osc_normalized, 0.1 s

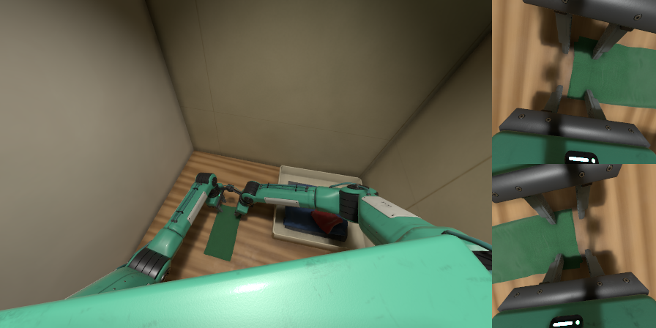R 524 -32 16, 12 30 -95, 92 -40 -1, 44. L 556 46 15, -11 -22 -97, -92 39 2, 45. Base. Head -9 52. Camera 130 -12 880, 61 -9 -79, -15 -99 0

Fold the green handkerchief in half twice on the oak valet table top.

[-0.002, -0.010, -0.001, 0.000, 0.000, 0.000, 0.20, 0.000, 0.000, 0.000, 0.000, 0.000, 0.000, 0.19, 0.000, 0.000, 0.000, 0.000, 0.000]
